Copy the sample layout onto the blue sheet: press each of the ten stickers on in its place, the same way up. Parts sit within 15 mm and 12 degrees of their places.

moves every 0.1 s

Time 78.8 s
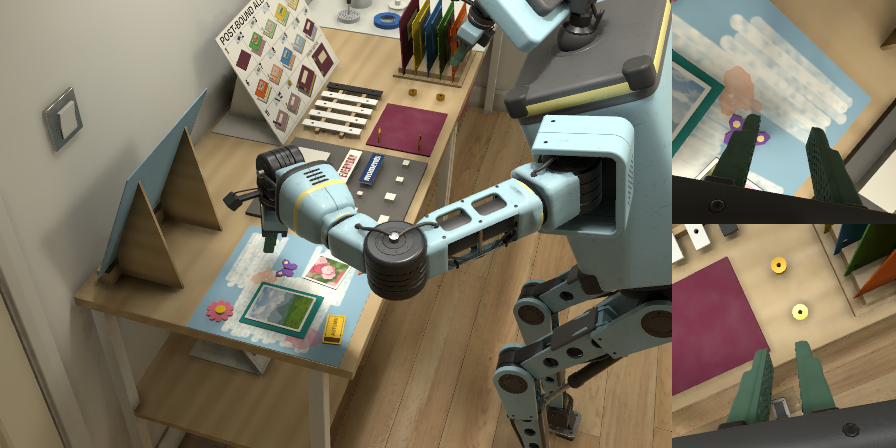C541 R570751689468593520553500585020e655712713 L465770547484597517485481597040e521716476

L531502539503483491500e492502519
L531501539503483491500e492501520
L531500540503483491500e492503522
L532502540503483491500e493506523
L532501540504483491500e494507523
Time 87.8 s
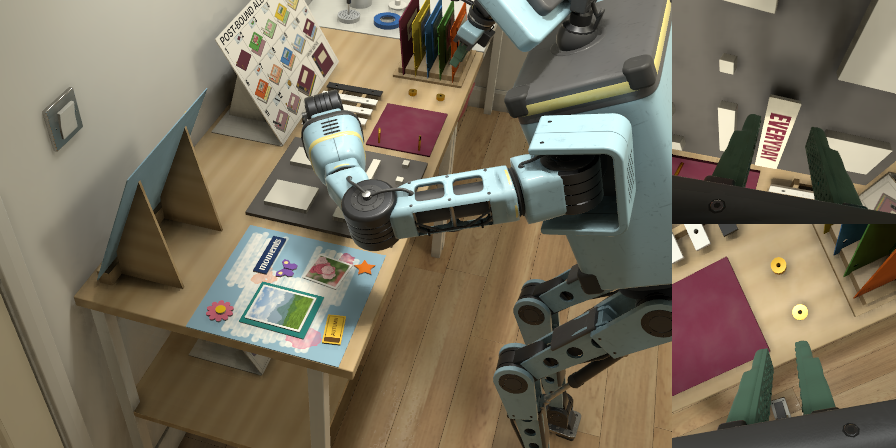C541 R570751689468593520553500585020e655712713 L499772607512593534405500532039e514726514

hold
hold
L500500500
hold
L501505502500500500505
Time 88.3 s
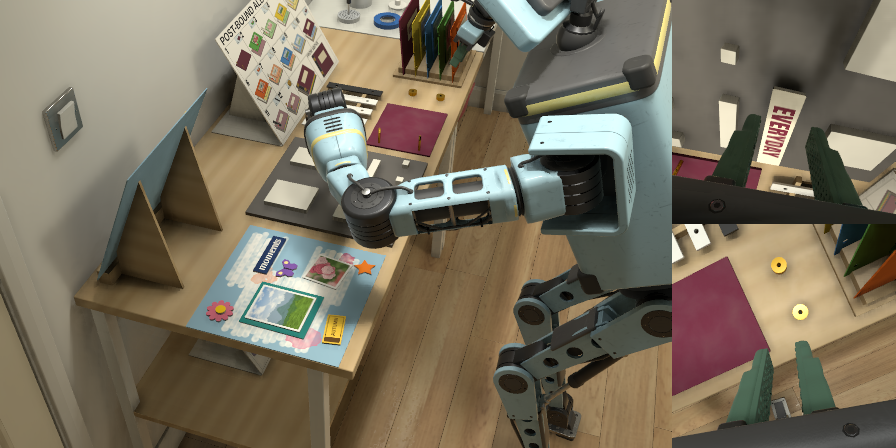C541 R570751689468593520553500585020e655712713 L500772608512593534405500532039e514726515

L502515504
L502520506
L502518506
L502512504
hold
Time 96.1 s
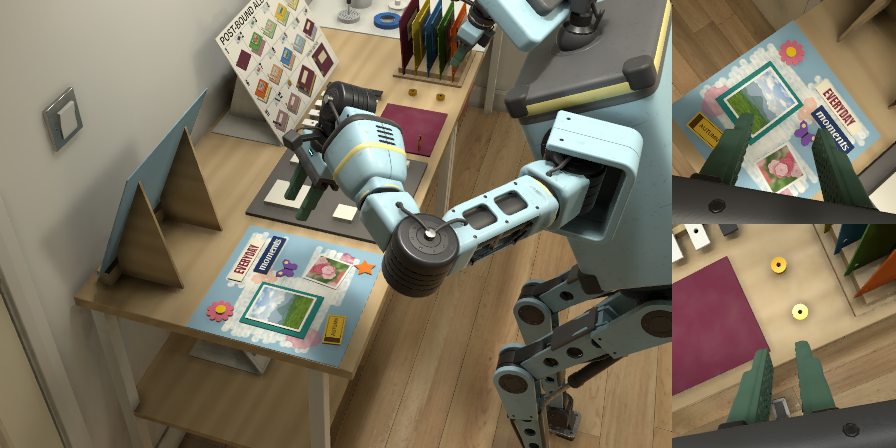C541 R570751689468593520553500585020e655712713 L480731523456588483463500593050e529701463

hold
hold
hold
hold
hold
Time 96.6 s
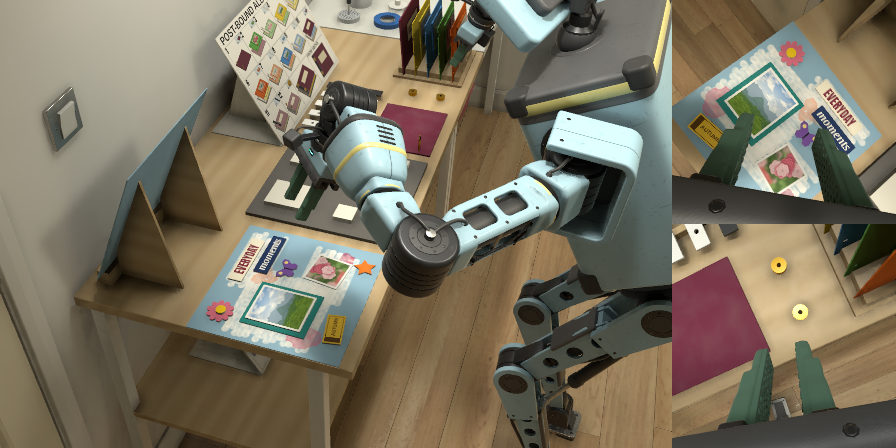C541 R570751689468593520553500585020e655712713 L480731523456588483463500593050e529702463

hold
hold
hold
hold
hold
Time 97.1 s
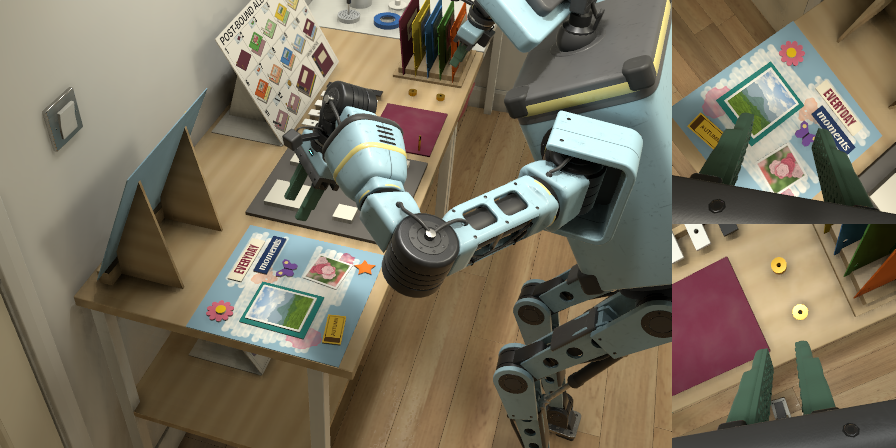C541 R570751689468593520553500585020e655712713 L480731523456588483463500593050e529702463

done
